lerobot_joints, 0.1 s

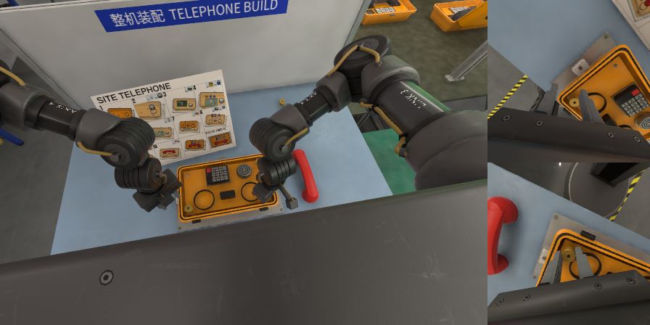R joints 75 13 -119 122 -70 -30 161, 312 -124 895, 0 0 -100, -60 80 0, 26. L joints 85 21 -125 129 -63 -26 -132, 331 181 932, 0 0 -100, 57 -82 0, 40. Torso joints 885. Base. Camera 112 -11 1559, 44 -8 -89, -17 -99 0
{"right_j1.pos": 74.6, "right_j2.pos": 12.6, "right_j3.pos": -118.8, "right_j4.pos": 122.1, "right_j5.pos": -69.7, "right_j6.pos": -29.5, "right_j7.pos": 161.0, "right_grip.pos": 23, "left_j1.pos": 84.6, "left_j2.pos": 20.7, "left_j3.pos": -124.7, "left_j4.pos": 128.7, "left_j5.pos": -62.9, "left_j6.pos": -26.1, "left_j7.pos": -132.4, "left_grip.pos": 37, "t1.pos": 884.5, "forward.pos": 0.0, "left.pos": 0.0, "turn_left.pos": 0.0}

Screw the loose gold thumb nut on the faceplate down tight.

{"right_j1.pos": 74.9, "right_j2.pos": 12.6, "right_j3.pos": -119.2, "right_j4.pos": 122.1, "right_j5.pos": -69.3, "right_j6.pos": -29.5, "right_j7.pos": 151.1, "right_grip.pos": 37, "left_j1.pos": 84.6, "left_j2.pos": 20.7, "left_j3.pos": -124.6, "left_j4.pos": 128.7, "left_j5.pos": -62.9, "left_j6.pos": -26.1, "left_j7.pos": -132.3, "left_grip.pos": 37, "t1.pos": 884.5, "forward.pos": -0.1, "left.pos": 0.0, "turn_left.pos": 0.0}
